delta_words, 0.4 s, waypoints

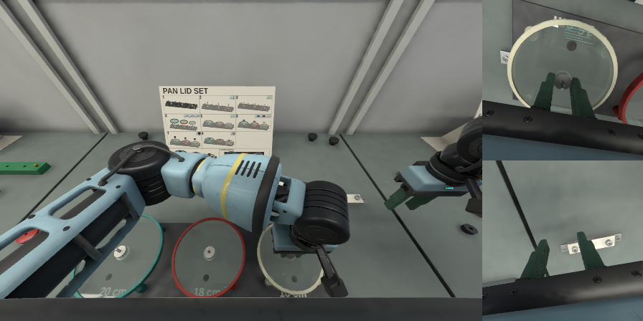R 405 369 203, 0 100 0, -100 0 1, 44. L 120 435 112, 0 100 0, -100 0 1, 25. Base. Head 0 46. Camera 495, 0 72 70, 100 0 0

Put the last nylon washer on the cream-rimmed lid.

R left 1 near 1 tipaway 0 L right 0 tipright 1 open 12 B500500500 E502498
